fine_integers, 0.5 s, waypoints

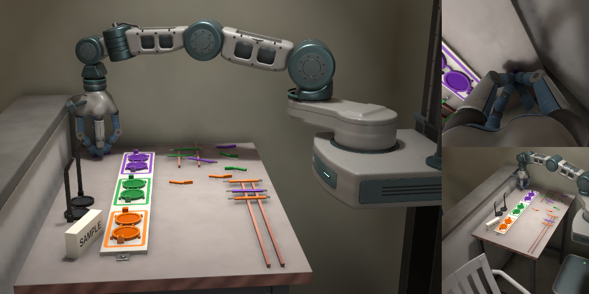R 689 -262 23, 0 0 -100, 19 -98 0, 0, tips 0 -10 159, 12 0 159, 0 9 158, -13 0 156. Base. Camera 541 1222 494, -11 -94 -31, -99 12 0
68871,-26151,2338,31256,2931,27,42,0,-994,15852,1216,0,15855,0,948,15845,-1288,0,15589,0,0,0

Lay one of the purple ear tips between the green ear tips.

67410,-25734,4281,31077,4499,-20,0,0,-467,15610,579,0,15535,0,303,15519,-1015,0,15576,15,0,-2
